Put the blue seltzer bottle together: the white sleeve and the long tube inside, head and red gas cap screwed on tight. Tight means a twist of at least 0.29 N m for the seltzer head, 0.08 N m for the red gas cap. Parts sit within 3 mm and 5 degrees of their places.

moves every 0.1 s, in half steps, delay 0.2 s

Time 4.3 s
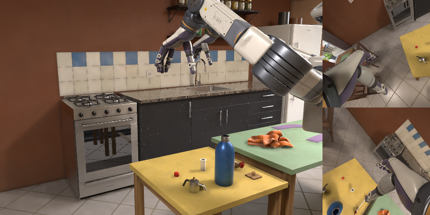C512 R544517599501600500424500565096t515488623i521606624m504606625r487607622l472604602e636499613 L512517485500600501576500435096t515512623i521394624m504394625r487393622l472396602e566511408

hold
hold
hold
hold
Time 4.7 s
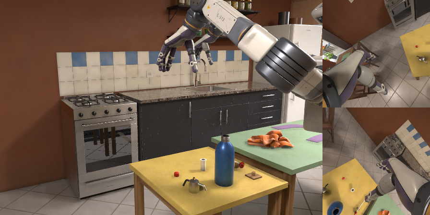C512 R547517601500600500424500566096t515488623i521606624m504606625r487607622l472604602e637499614 L515516487500600500576500435096t515512623i521394624m504394625r487393622l472396602e567511409

hold
hold
hold
hold
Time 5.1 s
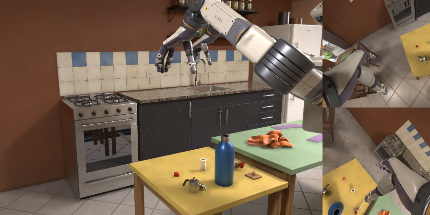C512 R546517600500600500424500565096t515488623i521606624m504606625r487607622l472604602e637499614 L514517486500600500576500435096t515512623i521394624m504394625r487393622l472396602e567511409

hold
R500502497
R501502496496500502500
R499506492492500501500
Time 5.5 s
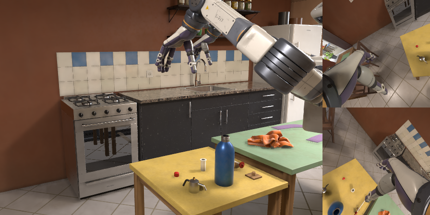C512 R546517600500600500424500565096t515488623i521606624m504606625r487607622l472604602e637499614 L514517486500600500576500435096t515512623i521394624m504394625r487393622l472396602e567511409

R496508486486500501500e503502503
R496512478482498503500e503502505
R497512473479500503500e506504508
R498514469473500503500e505508510
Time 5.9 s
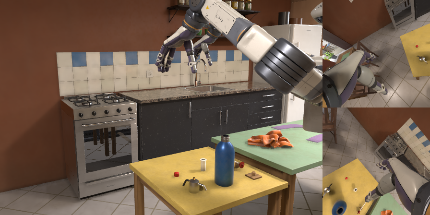C512 R546518598499600493424504565096t515488623i521606624m504606625r487607622l472604602e637500614 L514517486500600500576500435096t515512623i521394624m504394625r487393622l472396602e567511409

R499514465468500504500e506508511
R500512460462502504500e508510512
R501510453458504503500e508512512
R501508448453504502500e509512514
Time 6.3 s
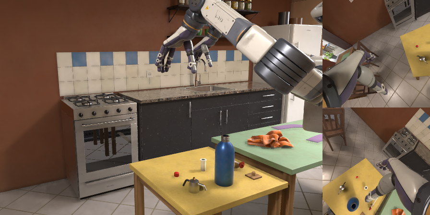C512 R545521590497597474424514563096t515488623i521606624m504606625r487607622l472604602e638501616 L514517486500600500576500435096t515512623i521394624m504394625r487393622l472396602e567511409

R502504443449504501500e507512514
R505496443443508498500e510514516
R507490440437510496500e510516516
R510482440433512492500e514518517
